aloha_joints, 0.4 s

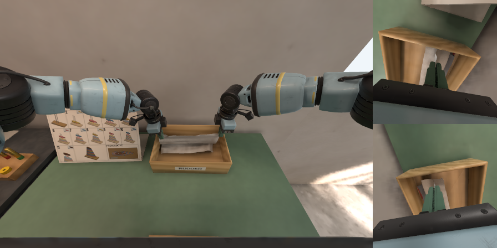R joints 125 25 -124 85 105 -63 142, 561 -165 149, 7 1 -100, -100 -2 -7, 2. L joints 124 22 -124 84 -72 56 -35, 560 120 132, 8 -11 -99, 100 2 8, 2. Torso joints 464. Base. Head 0 43. Camera 160 0 587, 73 0 -68, 0 -100 0
[2.159, 0.381, -2.170, 1.470, -1.256, 0.972, -0.609, 0.02, 2.189, 0.437, -2.161, 1.483, 1.836, -1.098, 2.472, 0.02, 0.464, 0.000, 0.000, 0.000, -0.001, 0.752]

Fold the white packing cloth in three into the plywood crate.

[2.161, 0.424, -2.212, 1.654, -1.437, 0.870, -0.415, 0.05, 2.196, 0.488, -2.206, 1.673, 1.685, -1.005, 2.651, 0.03, 0.463, 0.000, 0.000, 0.000, -0.001, 0.749]
